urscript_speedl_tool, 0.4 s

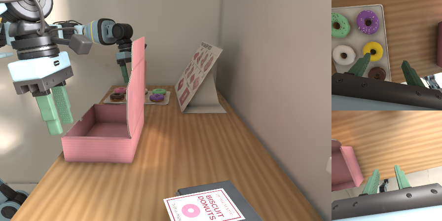R -193 177 409, 14 99 0, -3 0 -100, 37. L -154 248 1082, 17 98 -13, -41 -5 -91, 77. Base. Camera 368, 0 35 94, 100 0 0

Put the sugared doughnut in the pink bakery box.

speedl(in_tool([0.000, 0.002, 0.001, 0.01, 0.00, 0.00]), a=5) # right
rq_move(161) # right
speedl(in_tool([-0.047, -0.229, -0.031, -0.05, 0.39, 0.37]), a=5) # left
rq_move(32) # left
set_base([0.000, 0.000, 0.000])
